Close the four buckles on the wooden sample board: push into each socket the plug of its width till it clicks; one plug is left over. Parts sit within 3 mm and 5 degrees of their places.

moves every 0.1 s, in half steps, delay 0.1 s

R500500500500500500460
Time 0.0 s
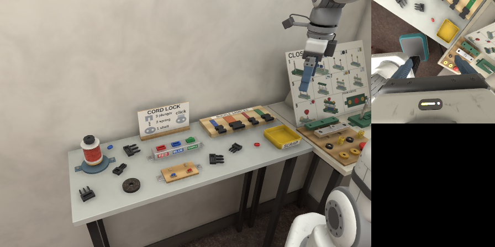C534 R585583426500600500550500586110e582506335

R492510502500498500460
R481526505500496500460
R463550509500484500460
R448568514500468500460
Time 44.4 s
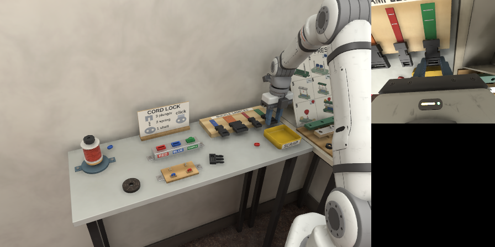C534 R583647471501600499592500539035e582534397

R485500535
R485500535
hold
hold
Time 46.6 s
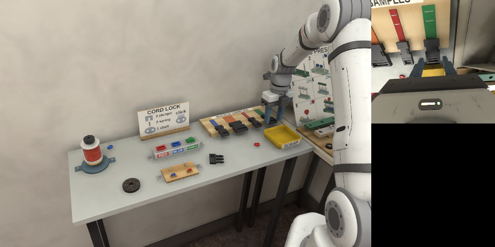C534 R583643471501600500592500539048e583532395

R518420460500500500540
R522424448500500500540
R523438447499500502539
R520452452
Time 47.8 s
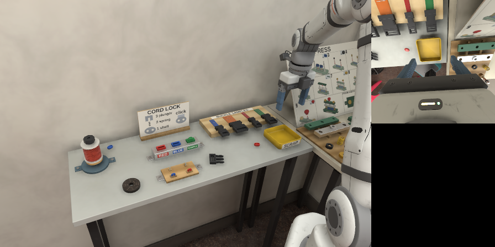C534 R590619455500600500592500539090e585517374

hold
hold
hold
hold
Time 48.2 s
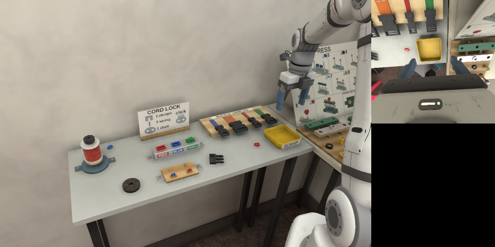C534 R590619455500600500592500539090e585517374

hold
hold
hold
hold
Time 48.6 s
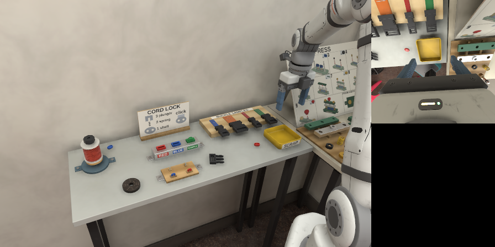C534 R590619455500600500592500539090e585517374

done
